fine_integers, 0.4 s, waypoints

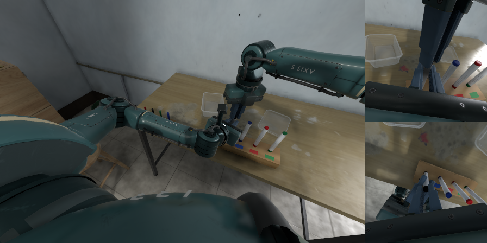R 511 26 158, 0 -1 -100, 56 -83 0, 12. L 514 25 118, 91 -24 -33, -25 -97 -1, 13. Base. Camera 101 36 496, 62 31 -72, 45 -89 0
51125,2598,15827,29992,9150,-67,1203,51437,2530,11810,24336,-3187,17252,1277,0,0,0

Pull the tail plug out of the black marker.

51125,2598,18227,30040,9113,-24,0,51453,2709,11398,24497,-3238,17032,0,1,-6,1
